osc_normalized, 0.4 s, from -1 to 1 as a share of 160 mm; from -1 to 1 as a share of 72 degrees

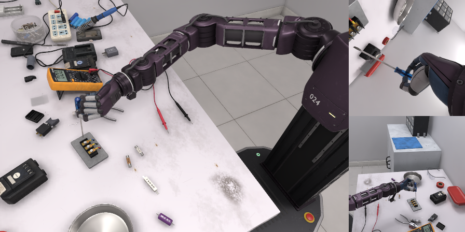R 725 -265 934, 93 -35 -10, 35 93 5, 3, tips 15 28 90, 15 49 91, 6 37 53, -8 35 48, -17 31 47. Camera 732 208 1437, -34 -54 -77, -88 46 7

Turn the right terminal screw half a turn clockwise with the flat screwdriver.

[0.065, -0.043, 0.088, 0.051, 0.067, -0.152, 1.00, 0.000, 0.000, 0.000, 0.000, 0.000, 0.000, 0.000, 0.000, 0.000, 0.000, 0.000, 0.000, 0.000, 0.000, 0.000]
